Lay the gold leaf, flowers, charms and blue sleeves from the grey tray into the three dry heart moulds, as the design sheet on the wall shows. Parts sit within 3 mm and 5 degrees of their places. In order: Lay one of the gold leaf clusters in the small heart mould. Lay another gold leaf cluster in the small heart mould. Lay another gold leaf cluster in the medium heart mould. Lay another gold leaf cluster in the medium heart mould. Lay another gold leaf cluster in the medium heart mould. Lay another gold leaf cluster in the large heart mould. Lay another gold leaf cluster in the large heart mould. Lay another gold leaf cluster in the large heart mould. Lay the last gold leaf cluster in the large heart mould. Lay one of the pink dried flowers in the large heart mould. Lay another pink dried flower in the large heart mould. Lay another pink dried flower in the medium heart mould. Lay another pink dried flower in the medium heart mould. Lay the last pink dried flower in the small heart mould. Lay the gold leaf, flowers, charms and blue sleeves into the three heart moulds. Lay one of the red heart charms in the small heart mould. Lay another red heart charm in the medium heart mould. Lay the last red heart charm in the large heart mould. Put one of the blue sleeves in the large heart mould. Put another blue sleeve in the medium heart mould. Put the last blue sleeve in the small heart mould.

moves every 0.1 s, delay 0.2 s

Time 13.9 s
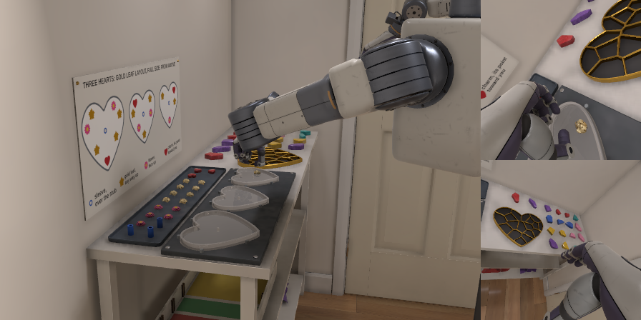C515 R603536636500600500429500571096t515488623i521606624m504606625r487607622l472604602e695478585 L505603606500600500572500431015t517474606i517432607m506456574r490460566l479461559e507550508

L451501480500517499500e475494470
L451502481500517499500e479493473
L456504483501517500500e484494478
L463507486501517500500e491499484
L473509490500514500500e496501491
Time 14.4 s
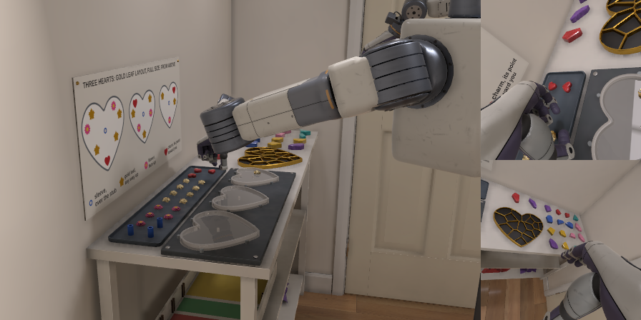C515 R603536635500600500429500571096t515488623i521606624m504606625r487607622l472604602e695478585 L480603596500600500547500412015t517474607i517432607m506456574r490460566l479461559e494547493

L484509493500510500500
L492505497
hold
hold
hold
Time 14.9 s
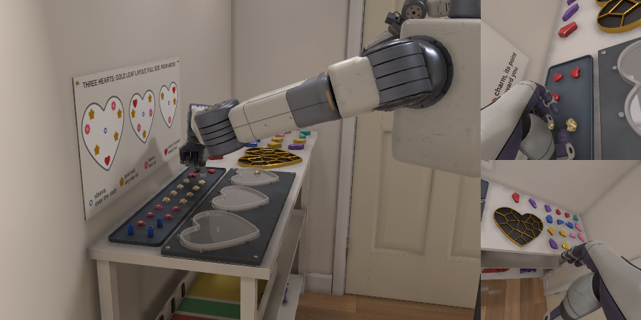C515 R602536636500600500429500571096t515488623i521606624m504606625r487607622l472604602e695478585 L469606592500600500530500405015t517474607i517432607m506456574r490460566l479461559e491548488

L502508500
L503515500
L503517500
L501513500500501500500
L500509500
L500506500500500500500
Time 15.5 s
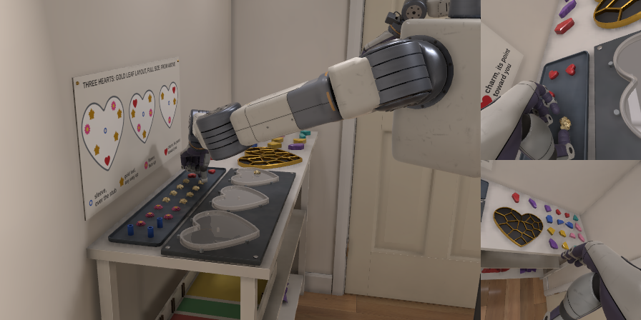C515 R603536636500600500429500571096t515488623i521606624m504606625r487607622l472604602e695478585 L470611592500600500530500405015t517474607i517432607m506456574r490460566l479461559e492550489

hold
hold
Lt500495500i500504501
hold
Li501505501
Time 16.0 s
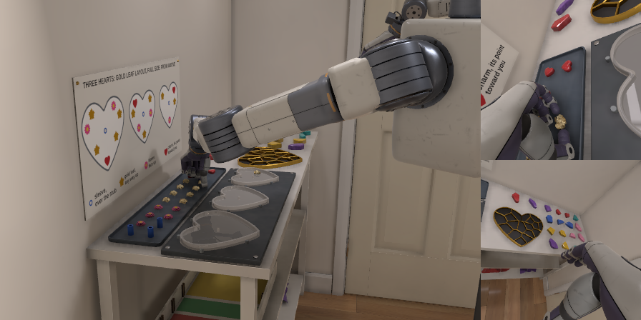C515 R603536635500600500429500571096t515488623i521606624m504606625r487607622l472604602e695478585 L470613592500600500530500405015t517474607i517432607m506456574r490460566l479461559e493551490

Li501505500
Li501505500
Lt500498500i500505500
Lt501501499i500501499
Lm500500498r500499498l500500499
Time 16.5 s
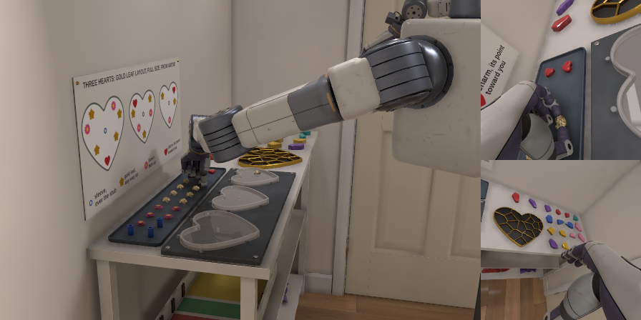C515 R603536635500600500429500571096t515488623i521606624m504606625r487607622l472604602e695478585 L470613592500600500530500405007t517469607i518438608m506456574r490460566l479461559e493551490

Lt500499499i500502499l500500498
L500497500m500500497r500499498
L500492500t500498500i500503500r500500498
L500487500500497500500l500499499
L501486500500494500500
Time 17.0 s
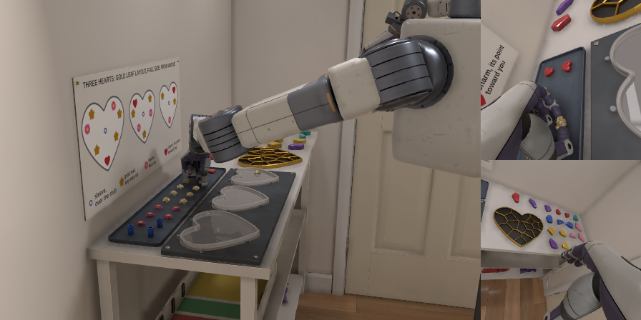C515 R603536635500600500429500571096t515488623i521606624m504606625r487607622l472604602e695478585 L470613592500600500530500405007t517469606i518439608m506456571r490459564l479461558e493551489

L504485500501489501500
L508484499501485501500
L514485498501483500500
L520488498501482500500e499497500
L525493498501481501500
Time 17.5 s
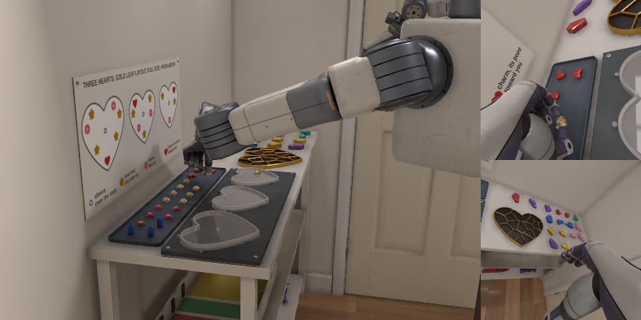C515 R602536635500600500429500571096t515488623i521606624m504606625r487607622l472604602e695478585 L473605592499600501546501411007t518469607i518439608m506456571r490459562l478460557e491549488

L528496498501482501500
L530499497500482501500
L531500497500482501500
L529501497500482501500
L528503497500482500500
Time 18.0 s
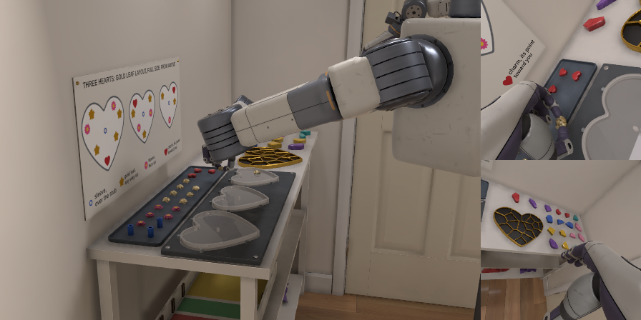C515 R603536635500600500429500571096t515488623i521606624m504606625r487607622l472604602e695478585 L487602591497600503573504432007t518469607i518439608m506456571r490459562l478460557e493550489

L524503498501482501500
L521504499501482501500e515505517
L518505499500482501500
L514504499499482501500
L510504499499485501500
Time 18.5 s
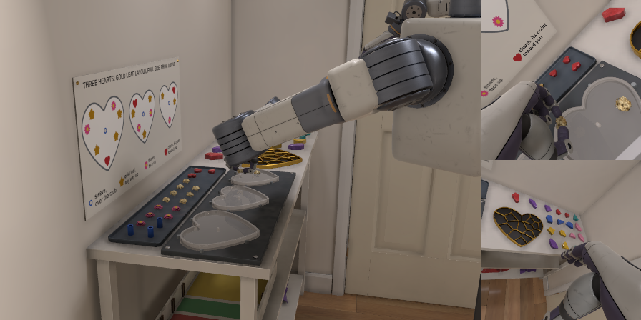C515 R603536635500600500429500571096t515488623i521606624m504606625r487607622l472604602e695478585 L500603590495600503591506460007t518469607i518439608m506456571r490459562l478460557e500555497

L507503499500490501500
L504502499500495501500
L501501500500498500500
hold
hold
